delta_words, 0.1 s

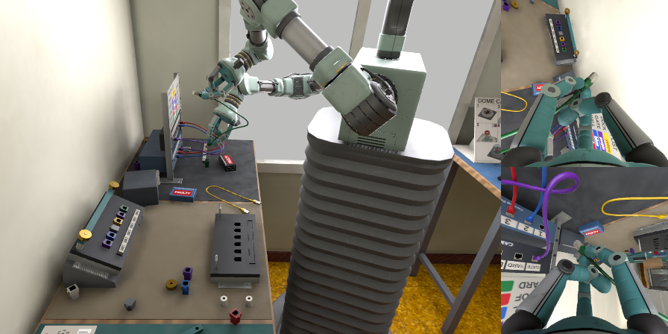R -115 537 1169, -43 76 -49, 46 -29 -84, 15, tips 0 28 100, 8 4 147, -9 5 147. L -127 319 1037, -70 50 -50, -43 -86 -26, 15, tips 0 -28 101, 10 -3 147, -8 -2 146. Base. Camera 697, 2 48 88, 100 -5 0

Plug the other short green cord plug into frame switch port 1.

R left 9 up 8 away 49 tipaway 8 ccw 7 tipleft 8 open 3t500500499i480499490m520498490 L left 17 down 56 away 31 tipaway 3 cw 10 tipright 5 close 15i491501496m509501496 B500500500
